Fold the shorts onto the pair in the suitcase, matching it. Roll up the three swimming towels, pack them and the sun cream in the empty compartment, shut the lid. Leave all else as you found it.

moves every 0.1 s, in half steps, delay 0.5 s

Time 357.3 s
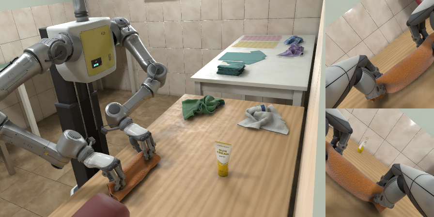C524 R449661446531594486586466461010t515529635i526555636m507557638r489553632e335580462 L471661485527594481424533556010t515471635i527445636m508444637r489446632e483606584

R497500503503498510500t507550477 L499500504507502508500t507448476e506482492
R496500501502500508500t507550477 L499498504504500505500t507448476
Rt507550477 Lt507448476e502488493
Rt507550477 L501500502501500502500t507448476
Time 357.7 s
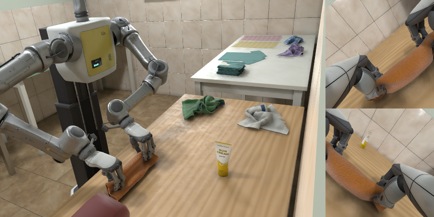C524 R447662446519598492589479459010t515529635i526554636m507556638r489552632e341571457 L469662485516598488421520558010t515471635i526445636m508445637r489447632e485602583

Rt507550477 Lt507448476
Rt507550477 Lt507448475
Rt507549478i492476487m498484491r500495498 Lt507449477i492525487m497516491r500506497
R501500502501500502500t503531490i497493497m499500497r500510502 Lt503468489i497508496m499500497r500492501
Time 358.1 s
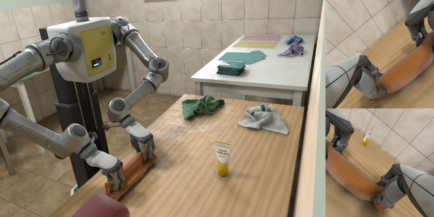C524 R447662447513599494590486459010t515528635i526554636m507556637r489552631e344567455 L469662486512599491420514558010t515471635i526445636m508445637r489447632e487598581

Rt498497499i501525503m500527500r500528503 L501500504502500501500t498503499i500477502m500471501r500469502
R500500500501498504500t496475499i500540501m500541499r500547500 L501500504503500503500t496526499i501455500m500461500r500457500
Rt495467499i500539499m499534498r500540497 Lt495533498i498459498m498461497r500465498
R501498504501500504500t495470497i497529495m499520497r500523497 L499500502501500504500t496529498i497472496m498478497r500483498e501492496
R499498504t498490498i498512497m500509498r500507498 Lt499510498i498492498r500492498e502484491
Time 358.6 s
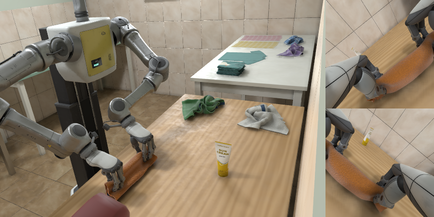C524 R446662447513599494590486459010t515528635i526554636m507556637r489552631e345566455 L469662486511599492420514558010t515471635i526445636m508445637r489447632e487597581

R499498502501500504500t500500499i499503499m500504499 L499498502501500502500t500501500i500499500m500499500
Rt501504501i501499501 L501498502502500501500t500497500e499484490
R501498502501500502500 L501498502503500503500e500486492
R501500502501500504500 Lt500499500i500501500e499494496
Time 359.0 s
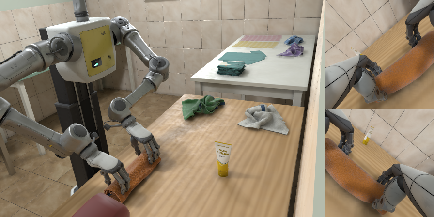C524 R446663446511599495591488460066t512509635i526590638m507593637r489595633e346566454 L469662486509599493420512558068t512491635i527406637m508407637r489406633e487597581

R501500502501500504500 L499500502501500504500
R501498504501500502500 L501500502
R499498504501500504500 L501498502502500501500
R499498502 L499498502503500503500
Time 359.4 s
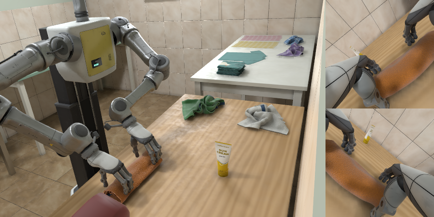C524 R446663446508600496591491459085t510500633i524602635m506601635r489602631e347564454 L469663486507600495419509559086t510500633i525398635m507399635r489398631e488594580

R501498502501500502500 L499500502
R501500502501500504500 L501500502501500502500
R501498502501500504500 L501498502501500502500
R501498502501500502500 L501498502503500503500
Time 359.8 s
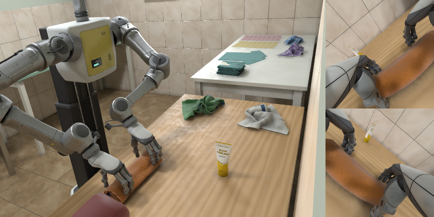C524 R447663446506600497591493459084t510501634i525601636m506601635r489602631e348564453 L469663486505600496419506559084t510499633i525399635m507399635r489398631e489594580

R499498502501500504500
L499496502501500502500
R499496502501500502500 L499496502501500502500
R499498504501500502500
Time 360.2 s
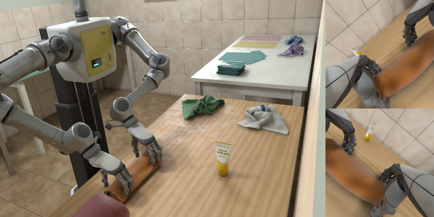C524 R447663446504600498591496459084t510501634i525601636m506601635r489602631e350563453 L469663486503600498419504559084t510499633i525399635m507399635r489398631e488593579

L499498502501500502500
hold
R500496500500500500500
hold
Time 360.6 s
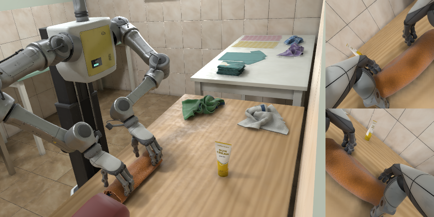C524 R447664446501600499591499459084t510501634i525601636m506601635r489602631e351562452 L469663486501600499419501559084t510499633i525399635m507399635r489398631e488593579

R499498502
hold
R499492502 L501492502
R499486502 L501486502
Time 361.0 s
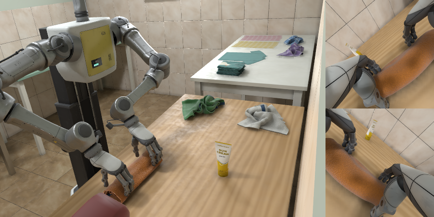C524 R447664447500600500591500459084t510501634i525601636m506601635r489602631e352562452 L469663486500600500419500559084t510499633i525399635m507399635r489398631e489593579

R499480502 L499482502e504480493
R499476502 L499476502e507468489
R499470502 L499470502e509462489
R499466502 L501466504e510468491
R499464502 L499464504e508474493
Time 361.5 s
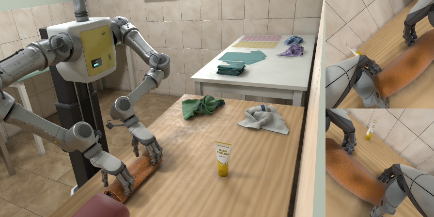C524 R447663446500600500591500459084t510501634i525601636m506601635r489602631e352561452 L469663486500600500419500559084t510499633i525399635m507399635r489398631e489593579

R499466504 L499464502e508466493
R499468502 L499468502e505462488
R499474502 L499474502e503468491
R499482502 L499482502
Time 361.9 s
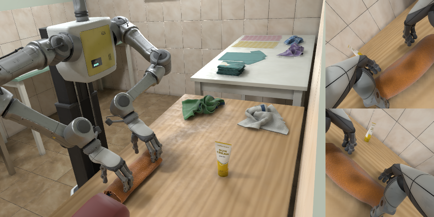C524 R447658447500600500591500459084t510501634i525601636m506601635r489602631e351557452 L469658486500600500419500559084t510499633i525399635m507399635r489398631e491587578

R501486502 L501486502
hold
R499496502
hold
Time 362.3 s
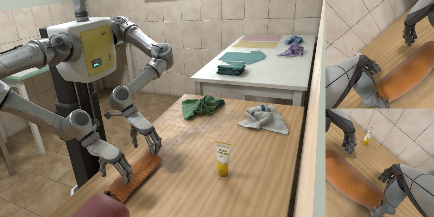C524 R447651447500600500591500459084t510501634i525601636m506601635r489602631e350551453 L469651486500600500419500559084t510499633i525399635m507399635r489398631e493580577

hold
R499496502 L499496502
R499488502e506490498 L499488502e497490497
R499474504e506476498 L499474504e497476497
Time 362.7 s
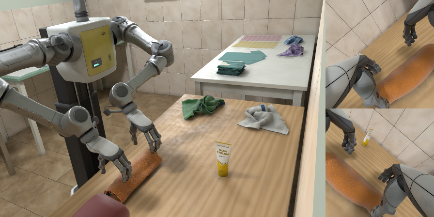C524 R447649446500600500591500459084t510501634i525601636m506601635r489602631e350549453 L469648486500600500419500559084t510499633i525399635m507399635r489398631e494577576

R499460504e504466499 L501460504e498464499
R499450502e502458499 L499450502e498458499
R499448502e502456499 L499448502e497456497
R499452502e502458499 L499452502e497456497
R501456502e504462499 L499456502e497460497
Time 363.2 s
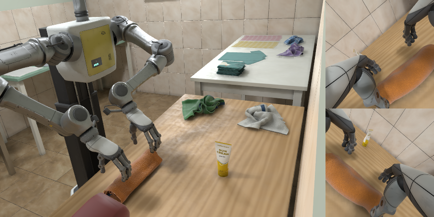C524 R447648446500600500591500459084t510501634i525601636m506601635r489602631e350548453 L469647486500600500419500559084t510499633i525399635m507399635r489398631e494576576

R499460502e502466499 L499460502e497464497
R499464502e502470499 L501464502e495468497
R499462502e504466499 L499462502e495464497
R499460502e504464499 L499460502e497462497
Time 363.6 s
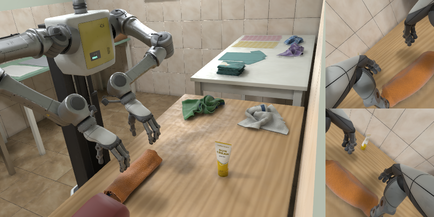C524 R447637447500600500591500459084t510501634i525601636m506601635r489602631e349538453 L469636486500600500419500559084t510499633i525399635m507399635r489398631e494567576

R499464502e504470499 L499464504e498468499
R499470504e503474497 L499470504e496470499
R499480504e505482496 L499480502e493476498
R499492502
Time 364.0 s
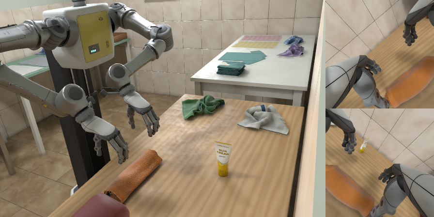C524 R447628446500600500591500459084t510501634i525601636m506601635r489602631e349530453 L469628486500600500419500559084t510499633i525399635m507399635r489398631e494558576

hold
hold
hold
hold
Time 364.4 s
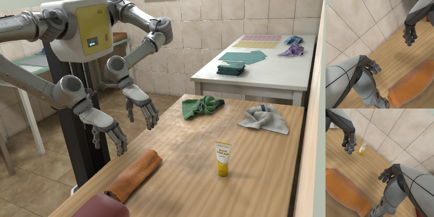C524 R447621447500600500591500459084t510501634i525601636m506601635r489602631e350522453 L469621486500600500419500559084t510499633i525399635m507399635r489398631e494551576

R505496515t501503500i500498500m500496500r500496500 L505498517t501495500i500503500m500503500r500504500
R513496530500498500500t501507500i500494500m500493500r500493500 L512498532t501492500i500507500m500507500r500507500
R522498546500496500500t502509500i500491500m500490500r500490500 L518498547500498500500t502489501i500510500m500510500r500510500
R526498561500496500500t502511500i500489500m500489500r500489500 L524498560500496500500t502489501i500511500m500511500r500511500
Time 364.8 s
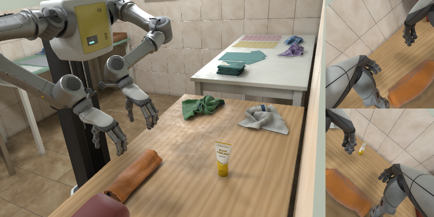C524 R447621446500600500591500459084t510501634i525601636m506601635r489602631e350521453 L469621486500600500419500559084t510499633i525399635m507399635r489398631e494549576

R535498575500496500500t502511500i500489500m500489500r500489500 L529498577500494500500t502489500i500511500m500511500r500511500e545498545
R540498586500494500500t502511501i500489500m500489501r500489500 L534500588500492500500t501491500i500511500m500511500r500511500e549498554
R543500589500492500500t502510501i500489500m500489501r500489500 L535502592502494499500t501491500i500511500m500511500r500511500e549500561
R543500589500492500500t501508500i500495500m500495500r500495500 L536502594502494499500t501492500i500505500m500505500r500505500e549500567
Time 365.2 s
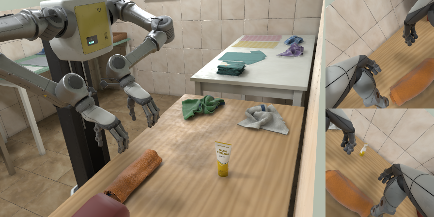C524 R449621450500600500592500460075t511505634i525597636m506596635r489597631e351522452 L471621490500600500419500559074t511494634i525404635m507404635r489403631e497550579

R543500589500494500500t500503500i500495500m500495500r500496500 L535500592502494499500t500497500i500504500m500504500r500504500e545498568
R541502590500494500500t500499500i500499500m500499500r500498500 L535502592502492501500t500497500m500502500r500502500e542498571
R543502589500492500500t500506499i499495499m500497499 L535504592502492501500t500495499i500505499m500503499e538498572
R543502589500492500500t500501500i500498500m500499500 L533504592502494499500t500499500i500501500m500501500e535498575
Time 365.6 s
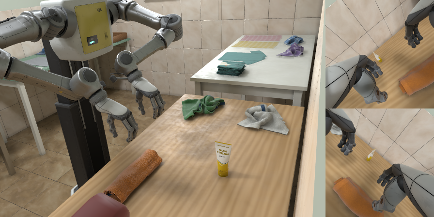C524 R457621467500600500593500464048t513519634i525583636m506582636r489583631e357529451 L478621507500600499416501555047t513481634i525418635m507418635r489417631e507550590

R544502587500494500500t500505499i500497499m500498499 L533504592502494499500e531498578
R544502587500494500500t500499500i500501500m501500500 L535504592500494500500e528496581
R542502588500494500500 L533506592500494500500e524494582
R542504588500492500500 L533506592502492499500e520494584
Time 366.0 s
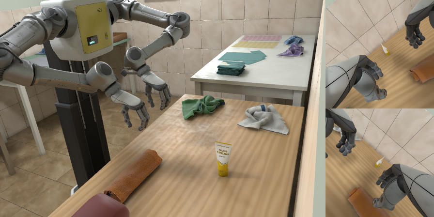C524 R465622484500600500595500468038t514523634i525578636m506577636r489577631e369541449 L485621524500600499414500551037t514476634i525423635m507423635r489423631e517550605

R544504587499492498500 L533506590502492499500e517492585
R544504585500494500500 L533506590502494499500e511492588
R544504587501494502500 L533506590502492501500e509488593
R544506587501492502500 L533508590501490504500e503486595
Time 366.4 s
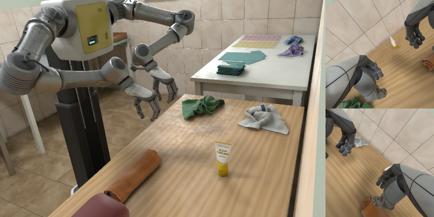C524 R476623505500600500596500473032t515527634i525575635m507575635r489577631e386553452 L494623547500600499412501547034t514475634i525425635m507424635r489423631e525549623

R544510585501490502500 L532512588501490504500e499484594
R543512583501490504500 L532514588502490506500e492484592
R543516583500492506500 L532516588502488506500e488482593
R545518583499492504500 L530520589504488505500e484482588
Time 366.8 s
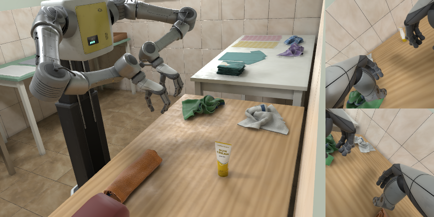C524 R486624524499600500598501478034t515526634i525576635m507576635r489577631e404564458 L501624566500600500409500542034t514475634i525425635m507424635r489423631e528548643

R545520583501490504500 L532522587503488503500e481482583
R545524581501490504500 L532526587502488506500e476480580
R546526578501492504500 L530526587502488506500e472480575
R544528579501492504500 L530528587502488506500e471478571
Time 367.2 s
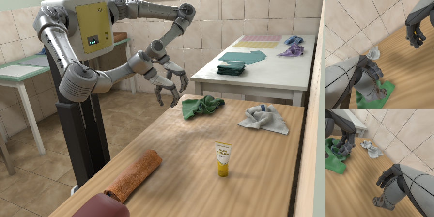C524 R496627543496600500599504485034t514526634i525576635m507576635r489577631e422570469 L509627586496600500406497534034t514475634i525424635m507424635r489423631e528545664

R544530579501492504500 L529530585501488504500e469484565
R545530576503492503500 L527530584501488504500e469484559
R540526565503492503500 L524526574501490504500e474482547
R532520553501494502500 L519520559501492504500
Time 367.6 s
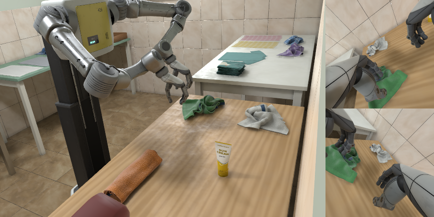C524 R507633561492600500599508492034t514526634i525576635m507576635r489577631e438574484 L516633606492600501404492526034t514475634i525424635m507424635r489423631e523541683

R521516537500496500500 L512516542502494501500
R514510525502496499500 L508510529502496501500
R506504513 L504504513
hold
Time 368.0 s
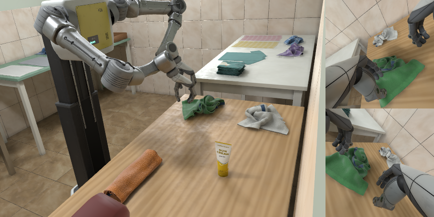C524 R517640578487599500599513498034t514526634i525576635m507576635r489577631e450577501 L522640625488599501402488517034t514475634i525424635m507424635r489423631e516537699

hold
hold
hold
hold
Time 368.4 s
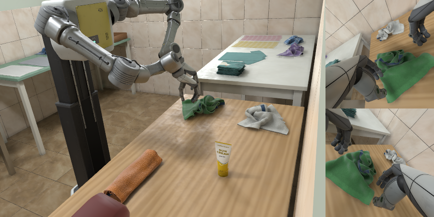C524 R522643586486599499599514502034t514526634i525576635m507576635r489577631e455578511 L526643633486599502402486513034t514475634i525424635m507424635r489423631e512535705

R497498497 L495498497
hold
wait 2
R494504502499500498500t500503500i500498500m500497500r500497500 L494502502499500498500t501497500i500503500m500504500r500503500
R492508502501500496500t501504500i500496500m500496500r500496500 L490506503499498496500t501495500i500505500m500505500r500504500
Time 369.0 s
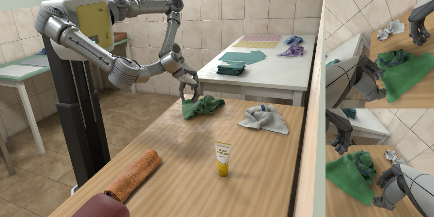C524 R522643587486599500599514502034t514526634i525576635m507576635r489577631e455578511 L526644634486599502402486513034t514475634i525424635m507424635r489423631e512535705

R489514505500498494500m500496500r500496500e494508502 L486514502498498494500r500504500
R487520506500498492500t500503500i500496500r500497500e490512503 L482520503500500492500t501491498i499505499m500503499r500503500
R484526509500498487500t500507499m499498500e485524505 L479526506500500492500t500499500i500501500m500501500r500501500
R482530509500498485500t500499500i501500500m500499500 L476530505499500490500t500497499i500503499m500502499r500501500
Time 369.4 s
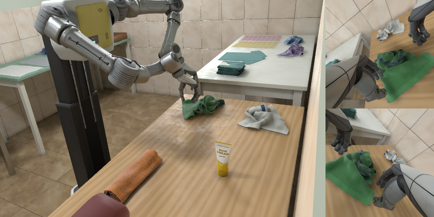C524 R522643586486599500599514502034t514526634i525576635m507576635r489577631e455578511 L525644633486599502402486513034t514475634i525424635m507424635r489423631e512535705

R484532509502498485500t500503500i500499500m500499500 L478532504499500490500t500491497i500506498m500503499
R485534506502498485500t500498500 L482534503499500490500t500502500i500499500m500499500
R488534503500498485500t500499500i500499500 L486534502499500488500t499504501
R492536502500498487500m500501500 L490534501497500490500m500498501e497536488
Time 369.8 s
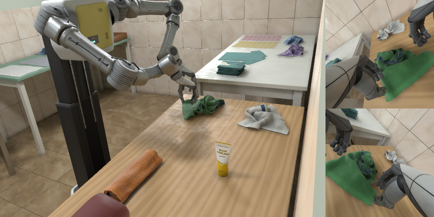C524 R521646587490599500599510503026t515529634i524572635m507572635r489573631e453580511 L524646634489599501401489512025t515470634i525429635m507429635r489427631e512539705

R494536502502498491500 L492536502498500494500e499530488
R496534501 L496534499501500496500e499530488
R498530499501500498500 L498530499e499524490
R498524499 L498524501e499518490
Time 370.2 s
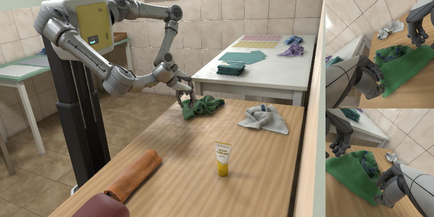C524 R518654589502600500600498504021t516532634i525570635m507570635r489571631e448588512 L520654635498600501401498512014t517463632i525434634m507431634r489429631e510548705

R498518499 L498518501e500512494
R498510499 L498512499e500510494
R498504499 L498506499e499504498
hold
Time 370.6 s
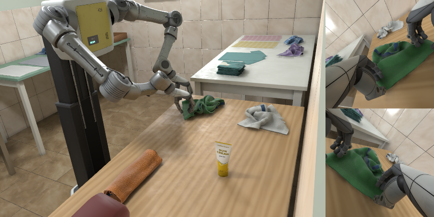C524 R518661590508600500600492506023t515531634i525570635m507571635r489571631e443593514 L519662636503600500401503512023t515469634i525430635m507429635r489429631e509556702

Rr500499500
Rt500504500i500498500m500499500r500496500
Rt501511497i499494498m500497499r500495500 Lt500499500m500501500r500501500
Rt502524492i498487496m499493498 Lt501496500i500503500m500505500r500504500
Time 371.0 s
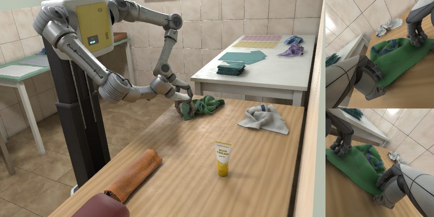C524 R518667590509600501599491505024t515531634i525570635m507571635r489571631e442595515 L519667635503600500401503512023t515469634i525430635m507429635r489429631e509559701

Rt504534484i498480492m499489496r500497500
Rt503530485i498483493m499490496 Li500504500m500505500r500504500
Rt501521489i498485494m500492497r500497500 Lt500497500i500504500m500505500r500504500
Rt496481507i500507503m501506504r500499500 Li500504500m500505500r500504500
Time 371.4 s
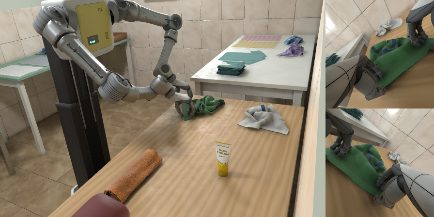C524 R518667590509600501599491505021t516533634i525569635m507571635r489569631e442595516 L519667635503600500401503512023t515469634i525430635m507429635r489429631e509559701

Rt497484508i501502503m501505505r500496500 Lt500497500i500504500m500505500r500504500
Rt498489506i501501502m500502504r500496500 Lt500497500i500504500m500505500r500504500
Rt500501502i500497501m500497501r500495500 Li500504500m500505500r500504500
Rt501505501i500494500m500495500r500495500 Lt501497500i500504500m500505500r500504500
